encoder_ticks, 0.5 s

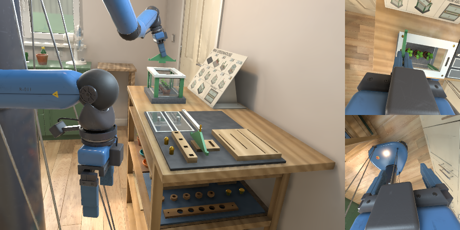R joints 7 -34 131 0 -96 -7, 225 -234 45, 0 0 -100, 0 -100 0, 94. L joints 80 44 67 18 -101 -57, 259 815 221, 33 10 -94, 29 -96 0, 7. Torso joints 831. Base. Camera 374 -694 393, -2 94 -33, 100 5 8
2133,1658,3534,2048,952,1963,94,2953,2543,2813,2253,901,1394,7,831,0,0,2048

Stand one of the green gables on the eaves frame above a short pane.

2132,1658,3534,2048,952,1963,94,2955,2536,2787,2251,934,1381,0,831,0,0,2048
